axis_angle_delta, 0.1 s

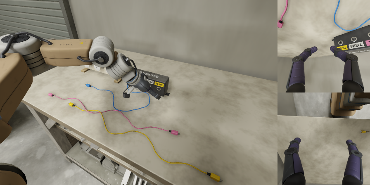R 337 -382 218, 0 0 -100, 0 100 0, 126, tips 0 -74 146, 0 74 147. L 548 204 114, 57 -35 -74, 53 85 0, 36, tips 0 26 146, 0 -26 147. Base. Head 28 38. Camera 95 40 493, 69 37 -62, 47 -88 0

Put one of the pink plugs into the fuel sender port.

right position: 0.0 0.0 0.0; thumb: 0.0 0.0 0.0; index: 0.0 0.0 0.0
left position: -2.8 -4.4 0.0; rotation: 0.01 0.00 -1.00 9.1; gripper: 3.6; index: 0.0 0.1 -0.1
base: 0.0 0.0 0.0
